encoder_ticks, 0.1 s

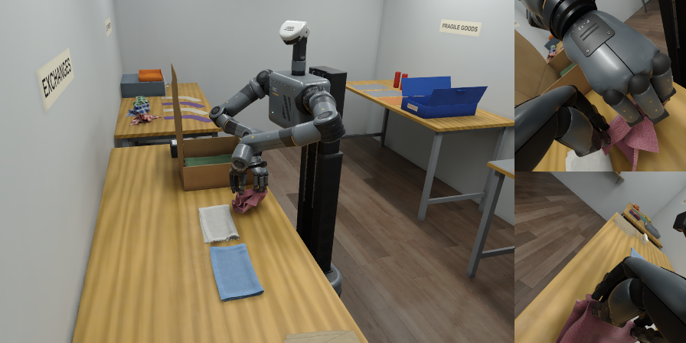R joints 52 26 -86 120 32 -56 32, 314 173 106, 0 1 -100, 20 98 1, 2, tips 15 38 123, 24 56 125, 6 57 125, -13 52 121. L joints 54 80 -75 126 109 -46 -60, 405 156 106, 0 0 -100, 19 98 0, 0, tips 17 -35 124, 24 -52 125, 6 -52 126, -13 -48 121. Torso joints 716. Base. Camera 1012 1509 860, -41 -81 -41, -89 45 1
2640,2339,1072,3413,2417,1410,2414,2,15,38,123,24,56,125,6,57,125,-13,52,121,2663,2958,1192,3478,3287,1526,1370,0,17,-35,124,24,-52,125,6,-52,126,-13,-48,121,716,0,0,2048

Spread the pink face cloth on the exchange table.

2642,2343,1074,3421,2421,1405,2415,0,21,71,107,22,36,116,6,47,120,-12,47,119,2665,2958,1194,3480,3289,1524,1374,0,22,-70,107,22,-28,113,6,-39,119,-13,-48,121,716,0,0,2048
